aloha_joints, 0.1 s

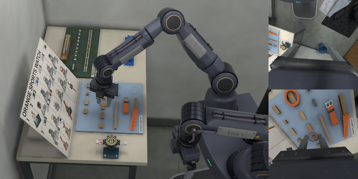R joints 15 41 16 79 -34 64 -40, 549 -286 69, 0 0 -100, -80 61 0, 37. L joints -20 8 0 86 -19 93 19, 399 197 321, 0 0 -100, 0 100 0, 110. Torso joints 539. Base. Camera 763 766 1384, -21 -63 -75, -97 25 6
[-0.345, 0.137, -0.008, 1.502, -0.329, 1.620, 0.340, 1.00, 0.269, 0.713, 0.271, 1.383, -0.596, 1.116, -0.702, 0.34, 0.539, 0.000, 0.000, 0.000]

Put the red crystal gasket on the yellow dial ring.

[-0.344, 0.137, -0.008, 1.503, -0.329, 1.618, 0.340, 1.00, 0.159, 0.720, 0.288, 1.383, -0.596, 1.158, -0.585, 0.33, 0.540, 0.000, 0.000, 0.000]
